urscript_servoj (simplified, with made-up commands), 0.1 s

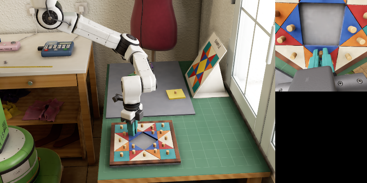R joints -11 62 94 93 -62 -88 -50, 664 -303 771, 0 0 -100, -55 -83 0, 10. Torso joints 401. Base. Camera 653 -1467 1652, 3 86 -51, 100 -5 -3
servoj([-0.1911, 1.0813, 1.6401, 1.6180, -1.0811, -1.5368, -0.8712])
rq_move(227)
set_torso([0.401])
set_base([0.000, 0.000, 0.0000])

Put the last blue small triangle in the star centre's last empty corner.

rq_move(186)
